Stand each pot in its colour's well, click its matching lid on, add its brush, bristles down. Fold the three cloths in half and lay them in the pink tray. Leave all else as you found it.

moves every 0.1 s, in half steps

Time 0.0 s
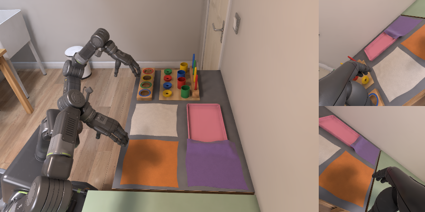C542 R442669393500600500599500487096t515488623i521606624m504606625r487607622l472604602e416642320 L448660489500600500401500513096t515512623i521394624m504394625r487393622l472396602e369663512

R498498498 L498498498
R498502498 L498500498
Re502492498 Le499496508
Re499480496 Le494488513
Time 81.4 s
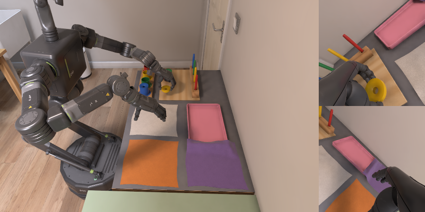C542 R479668421500600500599500512096t515488623i521606624m504606625r487607622l472604602e390630373 L499704521501600500400501505047t515490625i523427625m506428625r490459557l478459552e436676589

L465436546e493472548
L455440560r499499499l500499499
L450446566
L447462573500498502500
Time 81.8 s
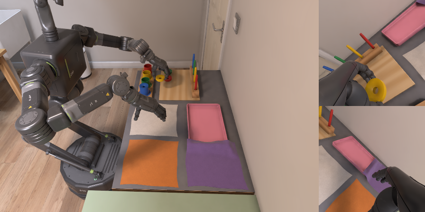C542 R479668421500600500599500512096t515488623i521606624m504606625r487607622l472604602e390630373 L491693532501600500400501505047t515490625i523427625m506428625r490458556l478458551e432670601

L447478577500496502500
L446490581500496502500
L446496583500496502500
L446500583500496500500
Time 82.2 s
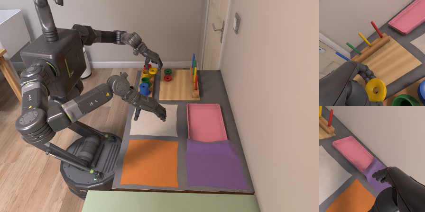C542 R479668421500600500599500512096t515488623i521606624m504606625r487607622l472604602e390630373 L478691551501600500400501502047t515490625i523427625m506428625r490458556l478458551e420666617

L449502578500496500500
L453510560
L458518539500498502500
L469522520
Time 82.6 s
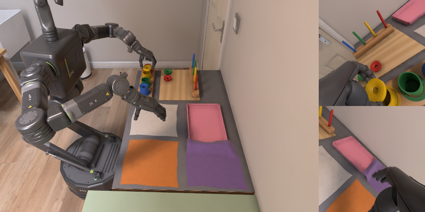C542 R479668422500600500599500512096t515488623i521606624m504606625r487607622l472604602e390630373 L469694562500600500400500500047t515490625i523427625m506428625r490458556l478458551e405658630

L479522507
L488514502
hold
hold
hold
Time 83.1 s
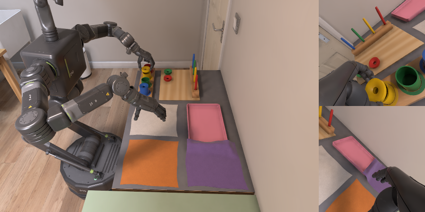C542 R479668421500600500599500512096t515488623i521606624m504606625r487607622l472604602e390630373 L467696563500600500400500500047t515490625i523427625m506428625r490458556l478458551e402656632

L502500498502500500500t501465492r500499500
L504504499504500501500
L502506498e506502497
L500506500
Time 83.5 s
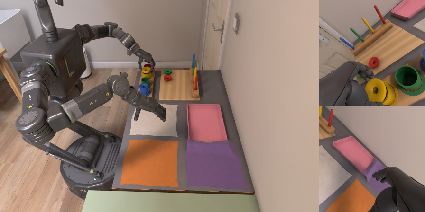C542 R479668421500600500599500512096t515488623i521606624m504606625r487607622l472604602e390630373 L467697563500600501400500500047t515490625i523427625m506428625r490457556l478458551e403657631

L498506500
L498508500
L498506500
L500504500
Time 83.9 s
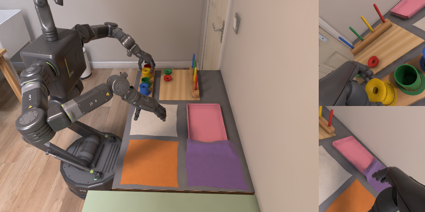C542 R479668421500600500599500512096t515488623i521606624m504606625r487607622l472604602e390630373 L467699563500600501400500500047t515490624i524427625m506428625r490457556l478458551e403657631

L500504500
L498506500
L498506500
L498506500
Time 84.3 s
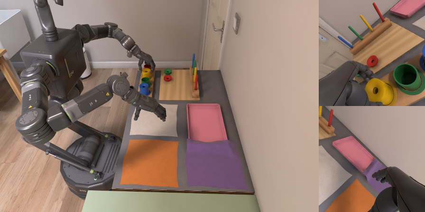C542 R479668421500600500599500512096t515488623i521606624m504606625r487607622l472604602e390630373 L467701563500600501400500500047t515490624i524427625m506428625r490457556l478458551e403658631

L498506500
L498510500
L498514500
L498516500
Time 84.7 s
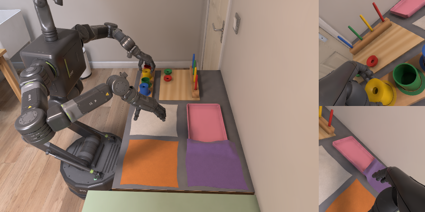C542 R479668421500600500599500512096t515488623i521606624m504606625r487607622l472604602e390630373 L468701563500600501400500500047t514490624i523428625m506428625r490457556l478458551e403658631

hold
L498516502
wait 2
L498506502
L498500502
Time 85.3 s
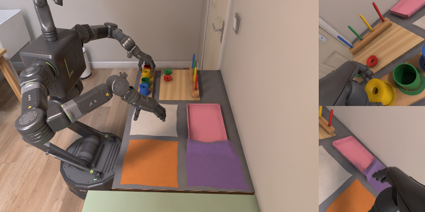C542 R479668421500600500599500512096t515488623i521606624m504606625r487607622l472604602e390630373 L467701563500600501400500500047t514490624i523428625m506428625r490457556l478458551e403658631

L498494500
L498490500
L498486500500500498500t504464492i498516496
L498486502
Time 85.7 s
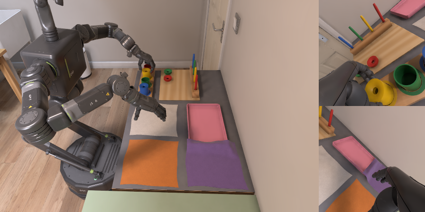C542 R479668421500600500599500512096t515488623i521606624m504606625r487607622l472604602e390630373 L467700563500600502400500500047t515490624i523428625m506428625r490457556l478458551e403658631

hold
L500496500
hold
hold
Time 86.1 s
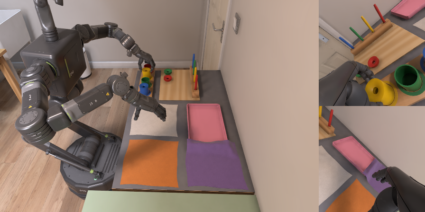C542 R479668421500600500599500512096t515488623i521606624m504606625r487607622l472604602e390630373 L468699563500600502400500500047t515490624i523427625m506428625r490457556l478458551e403658631

L498502500
L498508500
L500510500
L500508500
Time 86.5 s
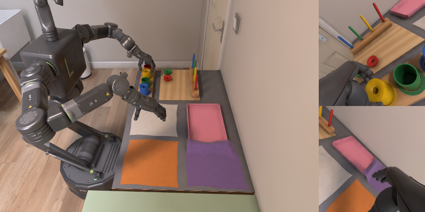C542 R479668421500600500599500512096t515488623i521606624m504606625r487607622l472604602e390630373 L468701563500600502400500500047t515490624i523427625m506428625r490457556l478458551e403658631

hold
hold
Lt501473495i499513497m500513496
Lt500491499i500504499m500505499
Lt500501500i500499500m500499500
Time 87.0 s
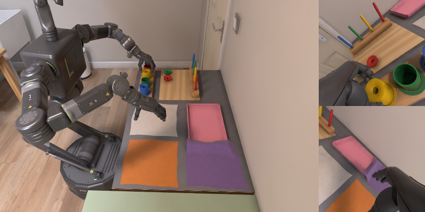C542 R479668421500600500599500512096t515488623i521606624m504606625r487607622l472604602e390630373 L468701563500600502400500500047t515490624i524427625m506428625r490457556l478458551e403658631

Lt500501500
Lt500501500i499498500m500498500
Lt500501500i500498500m500498500
Lt500504500i500492500m500493500r500501501l500501501
Lt500507500i500488500m500486500r500503503l500500503
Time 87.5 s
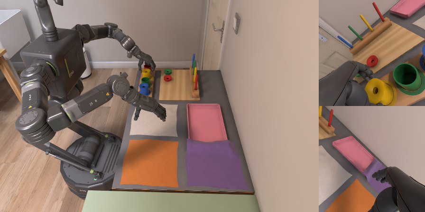C542 R479668421500600500599500512096t515488623i521606624m504606625r487607622l472604602e390630373 L468701563500600502400500500056t515494624i524423625m506424625r490458556l478458551e403658631

Lt500509500i500484500m500483500r500502506l500501504
Lt500505500i500489500l501503504
Lt500501500r500500503l501502505
Lt500498500r500500502
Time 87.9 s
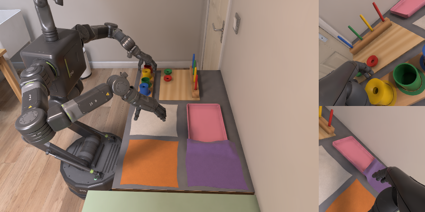C542 R479668421500600500599500512096t515488623i521606624m504606625r487607622l472604602e390630373 L468701563500600502400500500079t515502624i524408625m506408625r490460562l478461556e403658631

Lr500500502
Lr500500502l500500502
Lr500500502
Lr500500502
hold
L498496500
L498484500
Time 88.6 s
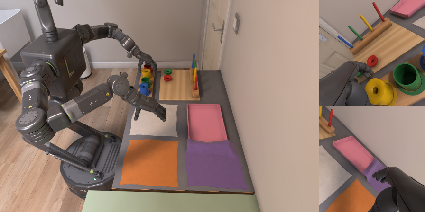C542 R479668421500600500599500512096t515488623i521606624m504606625r487607622l472604602e390630373 L468701563500600502400500500078t515500624i524407625m506407625r490460566l478461560e403658631

L500472500
L510464499
L522464499
L553476499
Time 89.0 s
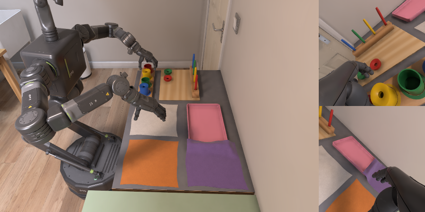C542 R479668421500600500599500512096t515488623i521606624m504606625r487607622l472604602e390630373 L470695563500600502400500500078t515500624i524407625m506407625r490460566l478461560e405658630

L581492497
L593500497498500500500
L593504497
L585512498e544516462
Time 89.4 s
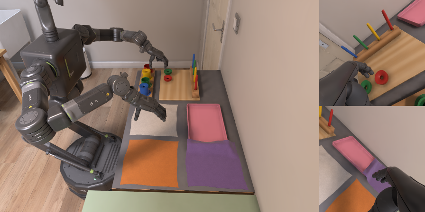C542 R479668421500600500599500512096t515488623i521606624m504606625r487607622l472604602e390630373 L489694562500600501400500500078t515500624i524407625m506407625r490460566l478461560e415664622

L575524496
L551540497498500498500
L527554498
L512550500
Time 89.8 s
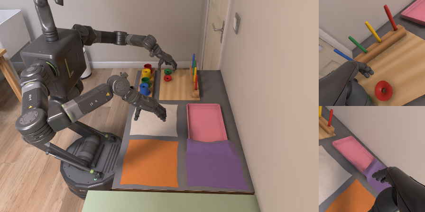C542 R479669421500600500599500512096t515488623i521606624m504606625r487607622l472604602e390630373 L500701561500600500400500500078t515500624i524407625m506407625r490460566l478461560e420667616

L506536501
L502518500
hold
L498498500
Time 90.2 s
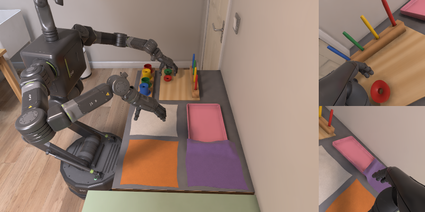C542 R479668421500600500599500512096t515488623i521606624m504606625r487607622l472604602e390630373 L502708561500600500400500500078t515500624i524407625m506407625r490460566l478461560e420670615

hold
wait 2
L498506500t500499500i500501500m500501500
L498512500t500497500i500502500m500502500
L498520500t500494501l501500499
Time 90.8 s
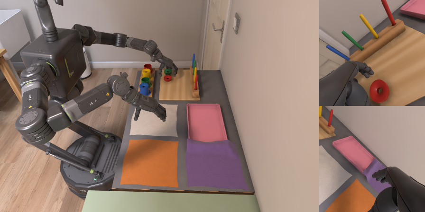C542 R479668421500600500599500512096t515488623i521606624m504606625r487607622l472604602e390630373 L502709561501600500400501500076t515499624i524408625m506408625r490460566l478461560e419670615

L500522502t500497500i500502500m500502500l501500500
L500522502500500502500t500499500
L500518502
L498510500
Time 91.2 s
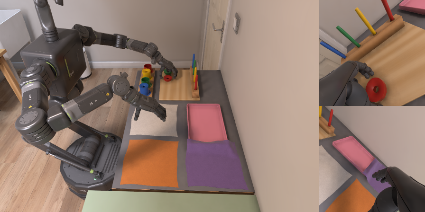C542 R479668421500600500599500512096t515488623i521606624m504606625r487607622l472604602e390630373 L502714561499600500400499500071t515496624i523410625m506409625r490460566l479461560e419672615

hold
hold
Lt500497500i500503500m500503500
Lt500495500i500505500m500505500
Lt500495500i500505500m500505500
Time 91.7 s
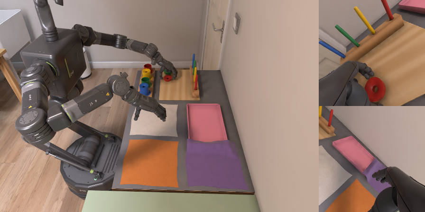C542 R479668421500600500599500512096t515488623i521606624m504606625r487607622l472604602e390630373 L502714561500600500400500500066t515494624i523413625m506412625r490460566l479461560e418672615

Lt500495500i500505500m500505500
Lt500495500i500505500m500505500
Lt500496500i500505500m500505500
Lt500496500i500505500m500505500
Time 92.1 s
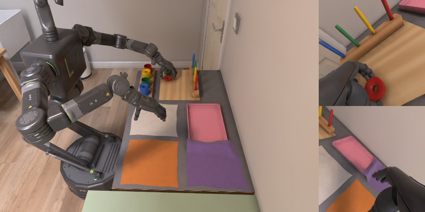C542 R479668421500600500599500512096t515488623i521606624m504606625r487607622l472604602e390630373 L502714561500600500400500500054t515488624i523419625m506419625r490460566l479461560e418672615

Lt500496500i500505500m500505500
Lt500501500i501500500m500505500
Lt500495500i500502500m500502500
Lt501481497i499508499m500507498r500499498l500500498
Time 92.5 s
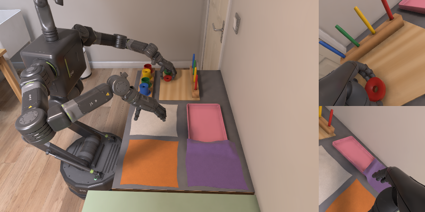C542 R479668421500600500599500512096t515488623i521606624m504606625r487607622l472604602e390630373 L502714561500600500400500500052t515488624i524421625m506422626r490460566l479461560e418672615

Lt502468493i498515498m500512496r500500497
Lt503467492i498516497m500515495r500500497l501500497
Lt503466492i498519497m500518495r500500497
Lr500500497l501500497
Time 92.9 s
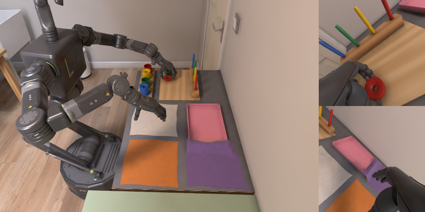C542 R479668421500600500599500512096t515488623i521606624m504606625r487607622l472604602e390630373 L502714561500600500400500500048t515485624i524422625m506423625r490460562l479461556e418672615

Lr500500497
Lt502466491r500500497l500500498
L498496500r500499497l500500498
L498484500
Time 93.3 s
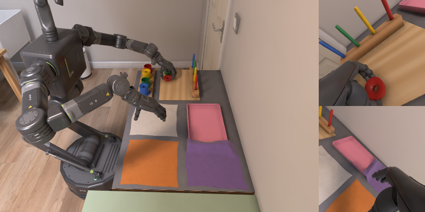C542 R479668421500600500599500512096t515488623i521606624m504606625r487607622l472604602e390630373 L502714561500600500400500500048t515485624i524422626m506423625r490460559l479461554e418672615

L498470502m499516496r500499498l500499498
L498454502
L491440505
L474432514i499518496m500516495r499499499l500499499
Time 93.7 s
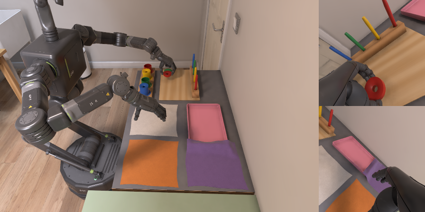C542 R479668421500600500599500512096t515488623i521606624m504606625r487607622l472604602e390630373 L501706562500600500400500500048t515485624i523422626m506423625r490459557l479460552e419669616

L456430526e478458539
L444434537500498500500
L437444544r500498499l500499499
L431466549
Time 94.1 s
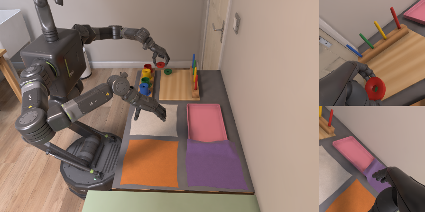C542 R479668421500600500599500512096t515488623i521606624m504606625r487607622l472604602e390630373 L489691570500600500400500499048t515485624i524423625m506423625r490457556l478458551e412660625

L426484554500498502500
L426496554500496502500
L428502551500496500500
L440512536
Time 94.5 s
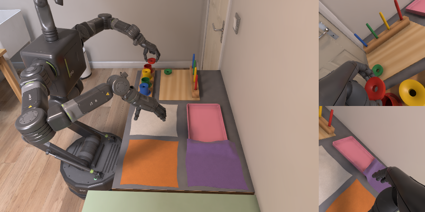C542 R479668422500600500599500512096t515488623i521606624m504606625r487607622l472604602e390630373 L473691581500600500400500497048t515485624i524423625m506423625r490457556l478458551e395644637

L455522520
L471522508
L481518503
hold
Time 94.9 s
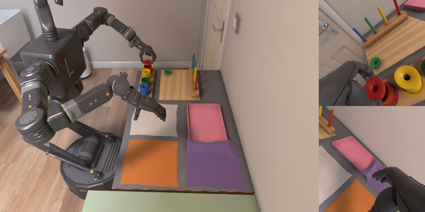C542 R479668421500600500599500512096t515488623i521606624m504606625r487607622l472604602e390630373 L468696583500600500400500497048t515485624i524423625m506423625r490457556l478458551e389635639

hold
hold
L494502499
L492504499
L494506499500498500500
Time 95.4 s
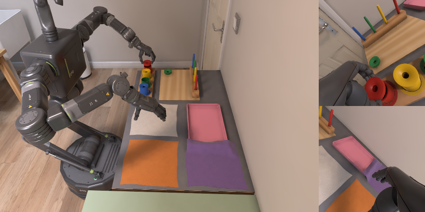C542 R479668422500600500599500512096t515488623i521606624m504606625r487607622l472604602e390630373 L467696583500600500400500497048t515485624i524423625m506423625r490457556l478458551e388634639

L498508500
L498510498
L498508500t504466491
L498506500
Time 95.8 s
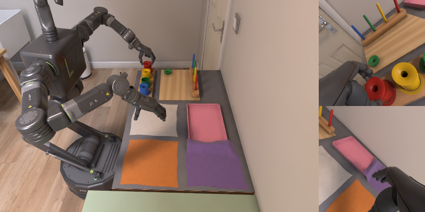C542 R479668422500600500599500512096t515488623i521606624m504606625r487607622l472604602e390630373 L467699583500600500400500496048t515485624i524423625m506423625r490457556l478458551e388635639

L500506500
L500506498
L498508500
L498510500
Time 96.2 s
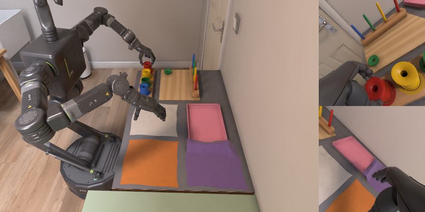C542 R479668421500600500599500512096t515488623i521606624m504606625r487607622l472604602e390630373 L467699583500600500400500496048t515485624i524423625m506423625r490457556l478458551e389636639

L500512500
L500516500
L498520500
L498524500
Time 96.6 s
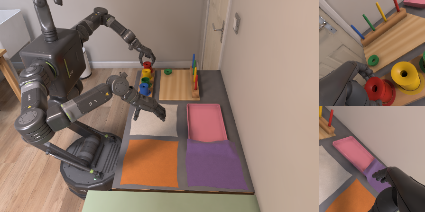C542 R479668421500600500599500512096t515488623i521606624m504606625r487607622l472604602e390630373 L467700583500600500400500496047t515485624i524423625m506423625r490457556l478458551e389636639

L498528500
L500518500t504468491i498520496m500518495
Lt503471491i498515497m500518495
hold
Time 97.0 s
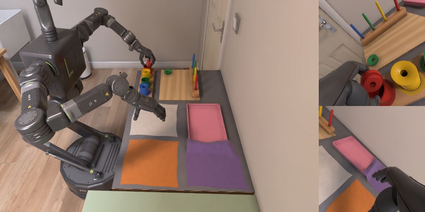C542 R479668421500600500599500512096t515488623i521606624m504606625r487607622l472604602e390630373 L467701583500600500400500496035t514477623i524428625m506425625r490457556l478458551e389637639

hold
hold
hold
L496510499
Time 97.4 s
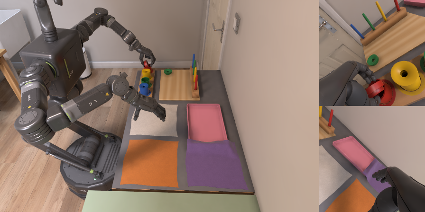C542 R479668421500600500599500512096t515488623i521606624m504606625r487607622l472604602e390630373 L467701583501600500400501496035t514477624i524429625m506426625r490457556l478458551e389637639

L496502499
L496496499
L496492499
L496488499
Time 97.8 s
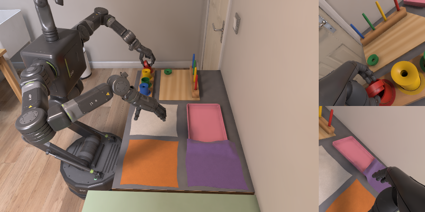C542 R479668422500600500599500512096t515488623i521606624m504606625r487607622l472604602e390630373 L467700583500600500400500496035t514477624i524428625m506426625r490457556l478458551e389636639

L496486499
hold
hold
hold
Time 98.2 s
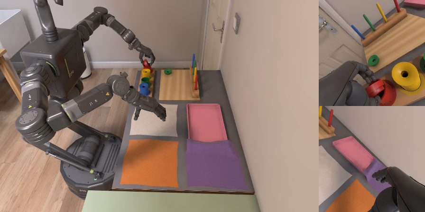C542 R479668422500600500599500512096t515488623i521606624m504606625r487607622l472604602e390630373 L467699583500600500400500496035t514477624i524428625m506426625r490457556l478458551e388635639

L498496500501500494500t503473492i498514497m500516495r500501501l500500501
L496496499502498488500t502484496i499508498m500511497r500502503l501502504
L496494499501498482500t501496500i499502500m500505499r500501505l501502506
L494494499501498478500t501500500i499500500m500502500r500502505l501502507
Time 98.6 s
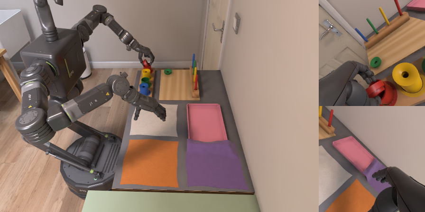C542 R479668422500600500599500512096t515488623i521606624m504606625r487607622l472604602e390630373 L466698583510599500401510495035t515479624i524430625m506428625r490458560l479460555e387632639

L494494499501496476500
L494494499501496476500r500500502l500501503
L496496499501498480500r500500502
L496496499502498484500r500500502
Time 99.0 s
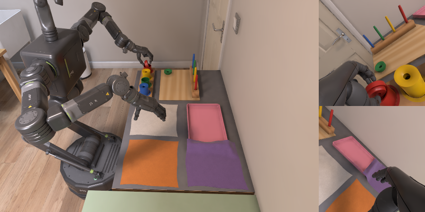C542 R479668422500600500599500512096t515488623i521606624m504606625r487607622l472604602e390630373 L466697583526597502404526493034t515478624i523429625m506429625r490459563l478461559e385628639

L498498500501500490500r500500502
Lr500500502
L498498500500500500500
hold
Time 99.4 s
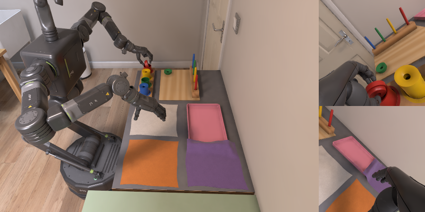C542 R479668422500600500599500512096t515488623i521606624m504606625r487607622l472604602e390630373 L466697583529596502404529493034t515478624i523429625m506429625r490459565l478461559e385628639

Lt500499500i501501500m500501500
L500500500500500502500t500496500i500501500m500502500
L498500500499500504500t500499500
L498500500499498504500t500499500i500501500
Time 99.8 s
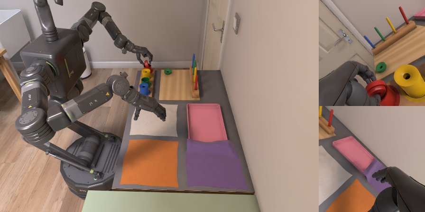C542 R479668422500600500599500512096t515488623i521606624m504606625r487607622l472604602e390630373 L466697583527596502404527493030t515476624i523430625m506431625r490459565l478461559e385628639

L498500500499498504500t500495499i500504499m500503499r500500499l501499499
L498500498499500504500t500497500i500503500m500503500r500500501l501500500
L496500499499500504500t500497500i500501500m500502500r500501500
L496500499499498504500t500501501r500500501
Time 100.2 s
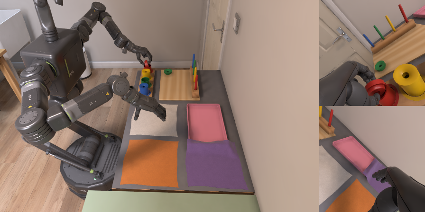C542 R479668422500600500599500512096t515488623i521606624m504606625r487607622l472604602e390630373 L465698583524597502403524492024t515472624i523433625m506433625r490460566l479461559e385628639

L498500500499498506500t500497500i500504500m500504500
L498500500i500504500
L498502500501500504500i500504500
Lt500497500i500500499
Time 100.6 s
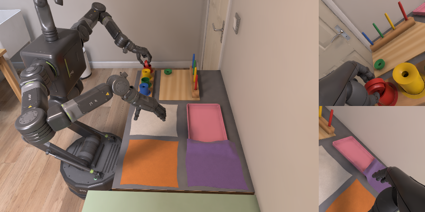C542 R479668422500600500599500512096t515488623i521606624m504606625r487607622l472604602e390630373 L465698583521598502403521491018t516470624i523437625m506437625r490460566l479461559e385629639

Lt499500500i500501500
Lt500499499m500501499
Lt500494499i500504500m500504499r500500498l500499498
Lt500497500i500502500m500503500r500501500l500499500
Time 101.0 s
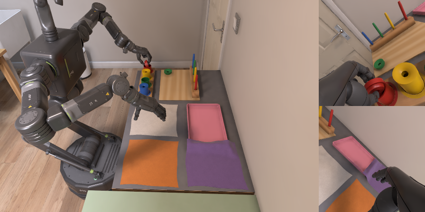C542 R479668422500600500599500512096t515488623i521606624m504606625r487607622l472604602e390630373 L465698583521598502403521491014t515468623i524438625m506438624r490459566l479461559e385629639

Li500503500m500503501r500500501l500500501
Lt500504501i500503501m500498501r500500501
L498498500i500504500
Li500505500
